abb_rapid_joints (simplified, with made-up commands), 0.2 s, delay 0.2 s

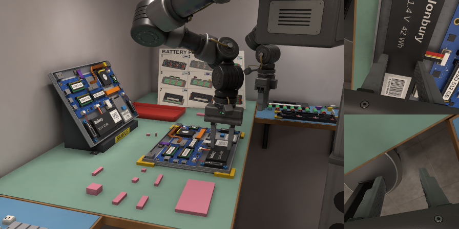R joints 75 52 -123 136 -62 -38 -16, 267 -323 898, 0 0 -100, 5 -100 0, 50. L joints 70 -3 -126 121 -72 -35 144, 249 76 857, 2 1 -100, 95 32 2, 40. Torso joints 871. Base. Camera -176 976 1222, 54 -80 -27, -82 -57 3
T_ROB_R: MoveAbsJ [74.6,52.2,-123.2,135.9,-61.6,-38.3,-16.3], v10, fine, tool0;
T_ROB_R: g_MoveTo 49.9;
T_ROB_L: MoveAbsJ [70.2,-2.7,-125.6,121.5,-71.7,-35.2,143.8], v10, fine, tool0;
T_ROB_L: g_MoveTo 40.2;
Set_torso [870.8];
Set_base [0.0,0.0,0.0];

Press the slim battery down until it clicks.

T_ROB_R: MoveAbsJ [74.8,52.3,-123.2,135.8,-61.6,-37.9,-16.4], v20, fine, tool0;
T_ROB_L: MoveAbsJ [68.4,-1.9,-126.2,118.7,-70.3,-36.3,140.5], v60, fine, tool0;
T_ROB_L: g_MoveTo 40.3;
Set_torso [869.9];
